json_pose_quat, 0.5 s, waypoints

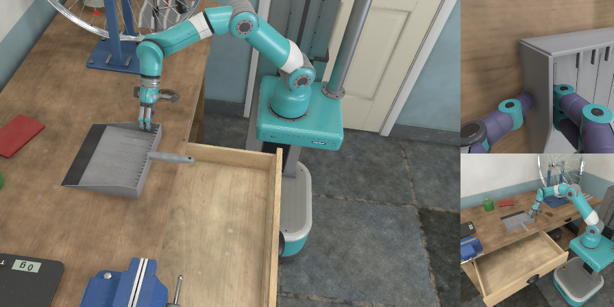R 324 -437 908, 44 -2 -90, 90 -3 44, 0, tips 0 -9 122, 10 5 123, -10 5 123. Camera 1222 -157 1846, -66 -2 -75, -11 99 8
{"arm": {"position": [0.324, -0.437, 0.908], "rotation": [0.164, 0.702, 0.675, 0.157], "gripper": 0.000, "thumb": [0.000, -0.009, 0.122], "index": [0.010, 0.005, 0.123], "middle": [-0.010, 0.005, 0.123]}}

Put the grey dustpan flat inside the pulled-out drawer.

{"arm": {"position": [0.324, -0.437, 0.921], "thumb": [0.000, 0.020, 0.102], "index": [0.010, -0.019, 0.108], "middle": [-0.010, -0.019, 0.108]}}
